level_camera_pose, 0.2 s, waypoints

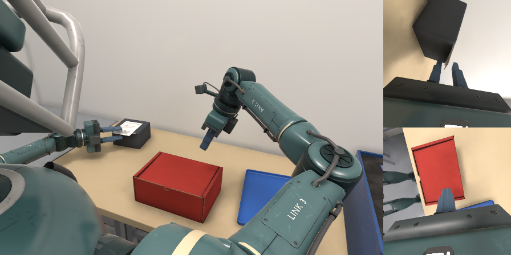R 45 377 664, -35 93 14, 39 0 92, 0. L -270 484 931, 87 9 49, 3 -99 13, 25. Base. Camera 561, 1 44 90, 100 -2 0
R511594416465593514539500592000 L433621483587509549503401513025 B500500500

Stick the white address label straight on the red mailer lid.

L432621483587509549504401513000
